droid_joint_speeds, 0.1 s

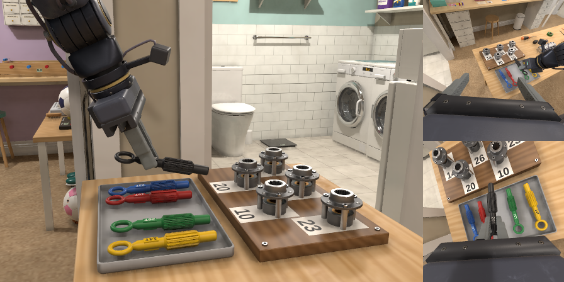R joints -24 40 4 111 113 -28 98, 480 -22 104, 41 8 -91, -23 -96 -19, 12. L joints -3 -19 -10 129 22 28 119, 399 224 318, 70 -37 -62, -48 -88 -2, 110. Torso joints 496. Camera 408 -646 288, 26 93 -24, 96 -27 1

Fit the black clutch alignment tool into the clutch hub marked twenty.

[0.54, -0.07, 0.57, -0.46, 0.98, -0.40, -0.65, 1.00, 0.00, 0.00, 0.00, 0.00, 0.00, 0.00, 0.00, 0.00, 0.000]
